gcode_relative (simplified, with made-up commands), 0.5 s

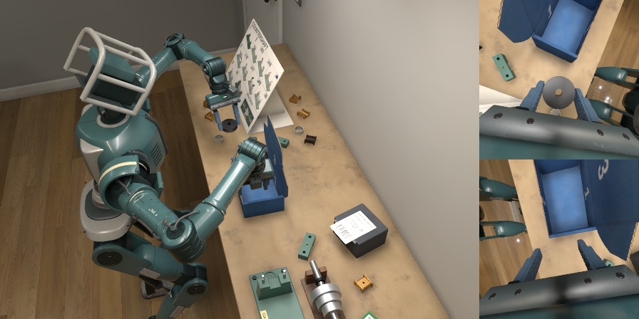R 398 -253 160, 0 26 -97, 100 0 0, 70. L 395 81 147, 8 -38 -92, -98 -18 -1, 57. Base. Camera 221 -1186 1203, 11 71 -69, 97 -22 -7

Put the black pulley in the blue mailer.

T2 G91 G1 X-23.1 Y-122.8 Z-0.1 A0.6 B0.3 C-19.8 S47.3
